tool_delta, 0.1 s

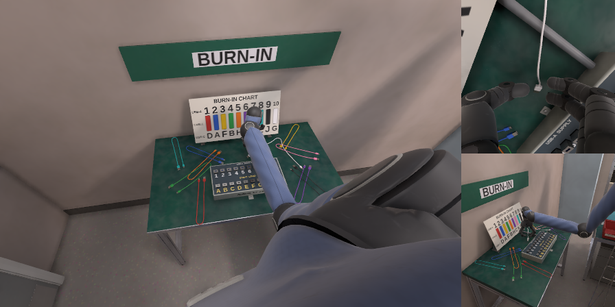R 118 916 774, 2 100 -4, 62 -4 -78, 28, tips 0 -26 159, 15 24 160, -15 25 160. Base. Head -35 50. Camera 951, 0 77 64, 100 0 0

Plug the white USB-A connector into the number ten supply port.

R503503500499500509499t500500500i500500500m500500500 B500500500 E501500
